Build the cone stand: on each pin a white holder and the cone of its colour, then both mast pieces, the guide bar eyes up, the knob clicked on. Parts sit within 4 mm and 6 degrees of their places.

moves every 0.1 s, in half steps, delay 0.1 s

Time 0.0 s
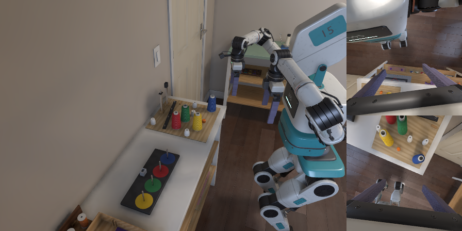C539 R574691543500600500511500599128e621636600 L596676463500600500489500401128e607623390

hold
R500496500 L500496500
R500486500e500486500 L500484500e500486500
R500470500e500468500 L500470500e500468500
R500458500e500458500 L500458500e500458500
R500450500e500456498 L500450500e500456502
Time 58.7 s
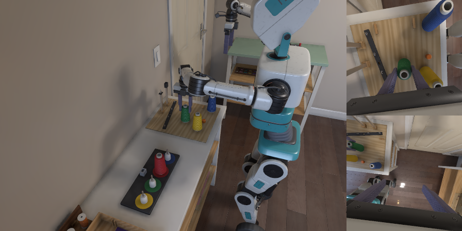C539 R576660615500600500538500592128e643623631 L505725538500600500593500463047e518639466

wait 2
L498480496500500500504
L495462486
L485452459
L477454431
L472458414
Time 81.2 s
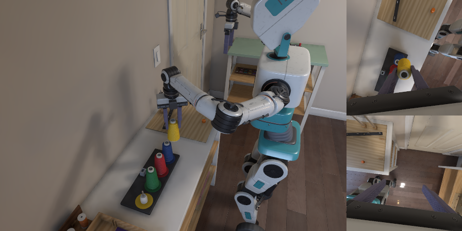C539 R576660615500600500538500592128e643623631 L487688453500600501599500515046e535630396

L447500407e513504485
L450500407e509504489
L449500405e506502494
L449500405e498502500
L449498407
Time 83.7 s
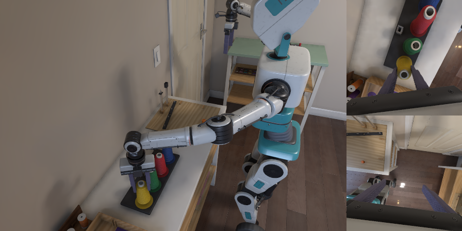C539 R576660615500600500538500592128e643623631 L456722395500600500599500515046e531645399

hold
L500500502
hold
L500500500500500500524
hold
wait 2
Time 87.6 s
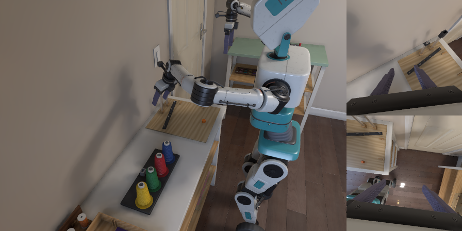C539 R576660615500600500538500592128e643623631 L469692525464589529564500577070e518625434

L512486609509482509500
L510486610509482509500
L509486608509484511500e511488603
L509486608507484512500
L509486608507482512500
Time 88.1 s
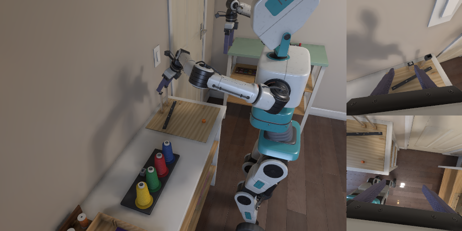C539 R576660615500600500538500592128e643623631 L472689554452583528550500586070e520623463

L511488607507482512500
L509494602505484512500
L508502590505486510500
L506518562505490508500
L502530532502494506500
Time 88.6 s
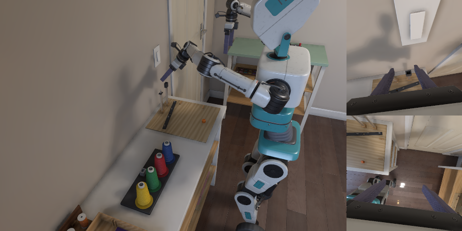C539 R576660615500600500538500592128e643623631 L475689579441577524537500593070e531629490

L497522510
hold
hold
hold
L500512498500500500476
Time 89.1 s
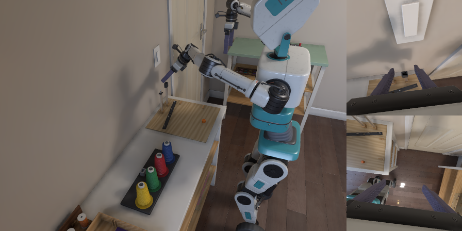C539 R576660615500600500538500592128e643623631 L475691581440576524537500593070e532631492

L500526498
L500540498
L500546498
L500542498
L500532498
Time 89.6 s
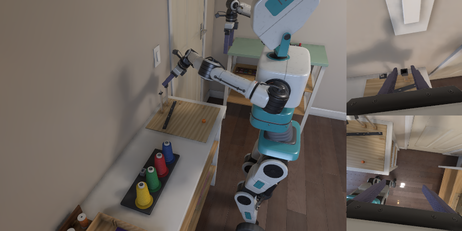C539 R576660615500600500538500592128e643623631 L474701580440576523537500593046e531635492

L500518500
hold
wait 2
L500498500500500500460
L500498500500500500460
L500500500500500500460
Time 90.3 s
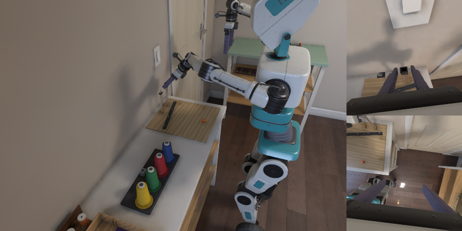C539 R576660615500600500538500592128e643623631 L474703580440576523537500593046e531636493

hold
L500500500500500500462
hold
hold
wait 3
L500478500
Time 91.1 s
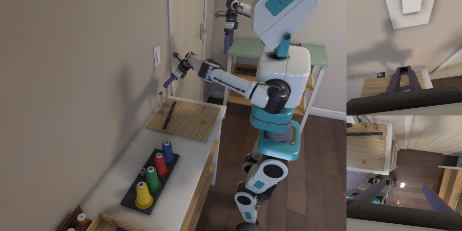C539 R576660615500600500538500592128e643623631 L475704580440576523537500593024e531636493

L500452498
L497424490
L497404482
L496396476
L496396474
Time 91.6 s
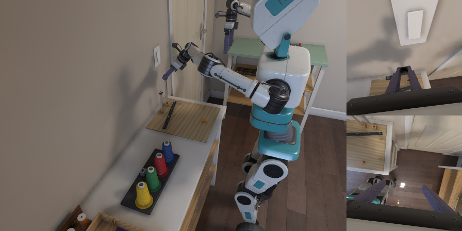C539 R576660615500600500538500592128e643623631 L474683577440576524537500593024e530625488

L496396474
L496398472
L494410466
L491428459e499460462
L488458437e488464437
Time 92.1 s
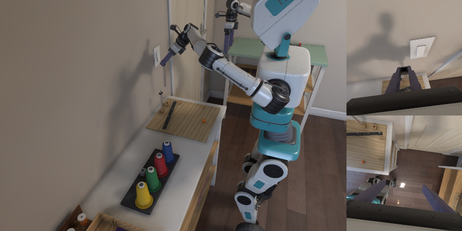C539 R576660615500600500538500592128e643623631 L473657568440576524537500593024e531613479

L484484415
L483504401500500498500
L483514397
L483522397
L483526397
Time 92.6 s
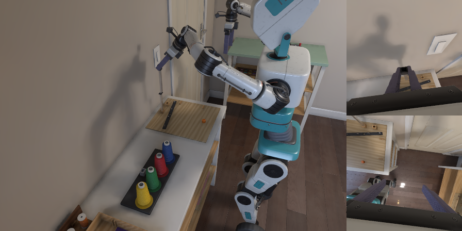C539 R576660615500600500538500592128e643623631 L469657545440576524537500593024e525609458

L483528397
L483528397e501512404
L483528399
L483528399
L483528397
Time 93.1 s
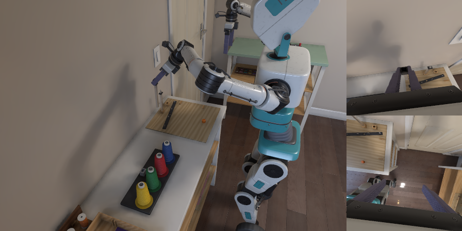C539 R576660615500600500538500592128e643623631 L463665514440576524537500593024e524615426

L483528397
L483526399e526530416
L483526399e533530420
L483526397e535536423
L483528397e537542427
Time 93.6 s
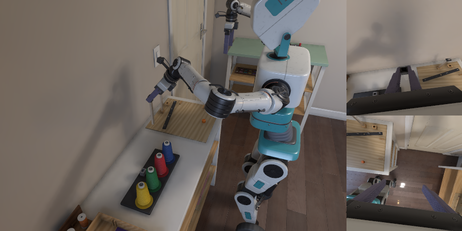C539 R576660615500600500538500592128e643623631 L459672489440577524537500593024e530622407

L483528397e541540433
L483526399e544536441
L481524399
L481526397
L483528397
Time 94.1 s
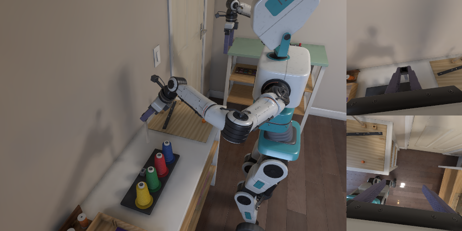C539 R576660615500600500538500592128e643623631 L454680458440577524537500593024e544635386

L483528399500498500500
L483530403
L486536413
L490538439
L496538468
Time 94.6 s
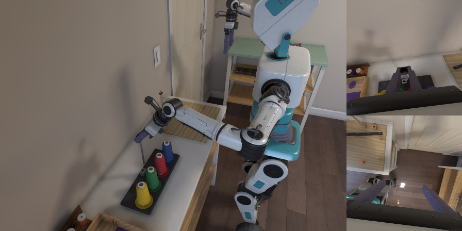C539 R576660615500600500538500592128e643623631 L450689434440577524536499593024e554644379

L499524488
hold
hold
hold
hold
L498510502
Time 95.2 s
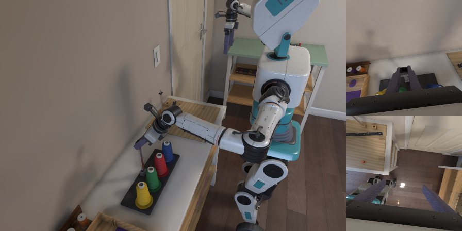C539 R576660615500600500538500592128e643623631 L450692432440577523536500593024e554644378

L498522502
L498528502
L500526500
L500528500
L500530500
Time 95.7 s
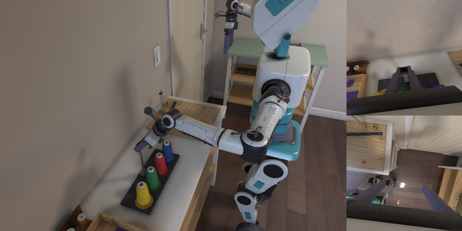C539 R576660615500600500538500592128e643623631 L449698433440577523536500593024e554645378

L500520500
hold
hold
L500502500500500500522
hold
hold
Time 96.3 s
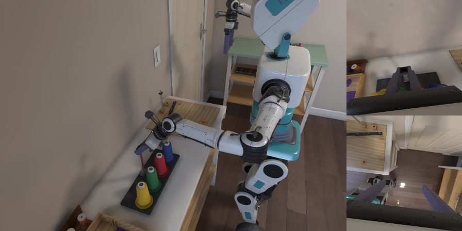C539 R576660615500600500538500592128e643623631 L449702433440576523536500593024e554645378

hold
hold
hold
hold
L500500500
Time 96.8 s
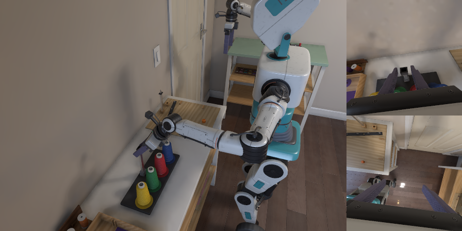C539 R576660615500600500538500592128e643623631 L449702433440577523536500593046e554645378

hold
hold
hold
hold
hold
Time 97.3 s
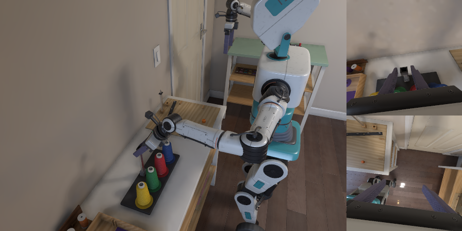C539 R576660615500600500538500592128e643623631 L449702433440577523536500593046e554645378

hold
hold
hold
hold
hold
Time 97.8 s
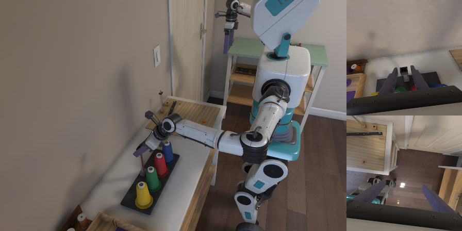C539 R576660615500600500538500592128e643623631 L449702433440577523536500593046e554645378

L500478500500500500503
L500454502
L503440514
L504438530
L506456558500500498500e475476518
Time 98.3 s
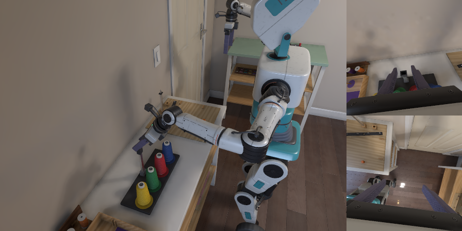C539 R576660615500600500538500592128e643623631 L450690436440576523536500593049e553643379

L510478582498500496500e462466527
L513492595498500496500e454464535
L515500601500500496500e453464541
L513500603500500496500e447468550
L513500605498502496500e446466558
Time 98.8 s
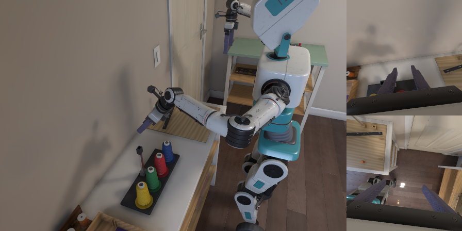C539 R576660615500600500538500592128e643623631 L453687461443579522536500593049e541634389

L515502605498502496500
L515500605500500496500
L515500605500500496500
L513498603500502496500
L513498603500502496500e462472585
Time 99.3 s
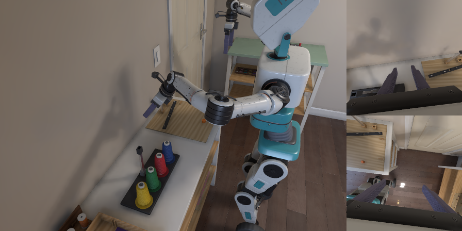C539 R576660615500600500538500592128e643623631 L457687490446581521537500593049e527627409

L513500603498500496500
L515500605
L515500605500500496500
L513498603500502496500
L513500603500502496500e489492597
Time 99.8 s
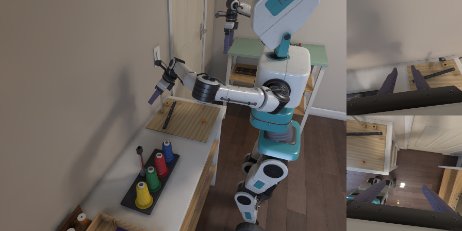C539 R576660615500600500538500592128e643623631 L461687519449584520537500593049e519622435

L513500605
L515498605500500498500
L515498603498500496500
L513500601
L513506597500502498500
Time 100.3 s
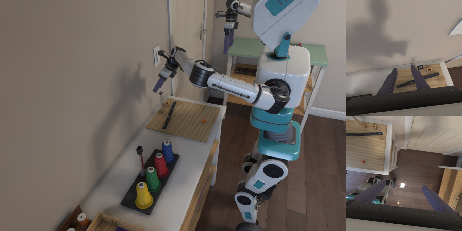C539 R576660615500600500538500592128e643623631 L465687547452586519537500593049e520623463

L512514585500502498500
L506524558500500498500
L502532530
L499522510
hold
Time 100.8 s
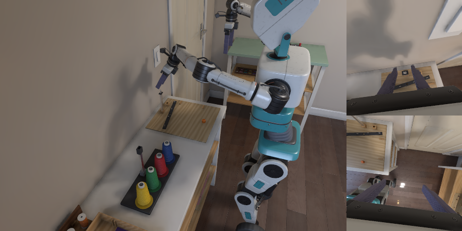C539 R576660615500600500538500592128e643623631 L467693561454587518537500593049e524629478

hold
hold
L500514498
L500532496
L500548496
